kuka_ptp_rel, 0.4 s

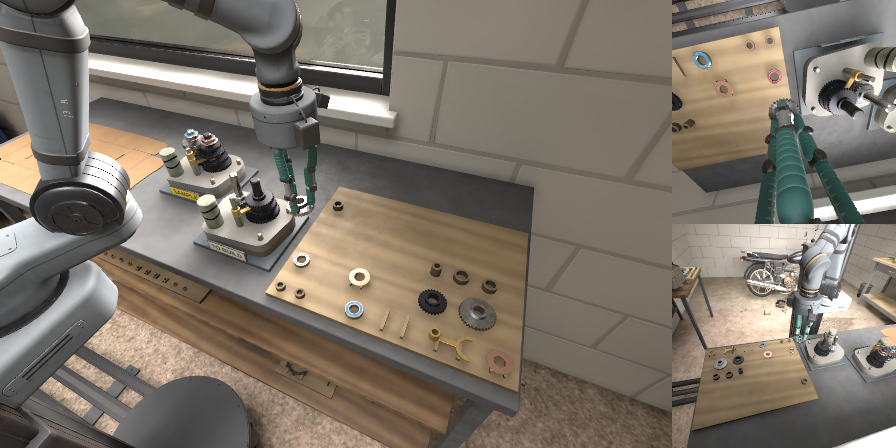R joints 24 22 12 107 -20 71 82, 422 -293 154, 0 -1 -100, -53 84 0, 28. Torso joints 722. Base. Camera 27 -577 557, 63 33 -70, 43 -90 -4

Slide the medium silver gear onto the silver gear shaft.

PTP_REL {A1 -7.86, A2 -2.46, A3 -8.99, A4 4.43, A5 -1.89, A6 5.74, A7 1.37}
GRIP(18.1)
